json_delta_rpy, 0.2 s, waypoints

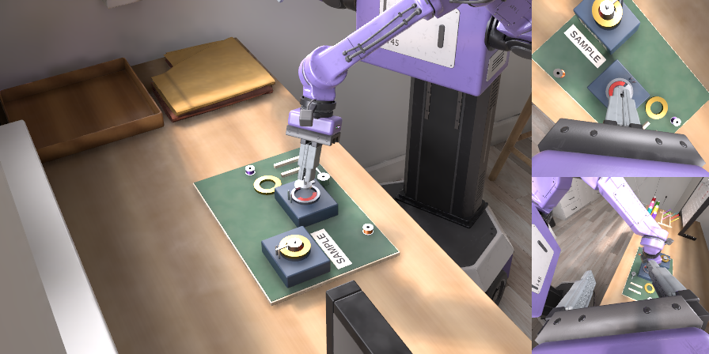R 383 -154 343, 18 84 -51, 95 -2 30, 94. L 611 23 90, 39 6 -92, 16 -99 0, 4. Camera 1571 716 1025, -60 -50 -62, -60 80 -6

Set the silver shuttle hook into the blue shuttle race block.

{"right": {"position": {"x": -0.1, "y": 0.2, "z": 0.1}}, "left": {"position": {"x": 0.1, "y": -0.6, "z": -13.9}, "rotation": {"roll": -0.7, "pitch": 0.6, "yaw": 0.5}, "grip": 0.00}}
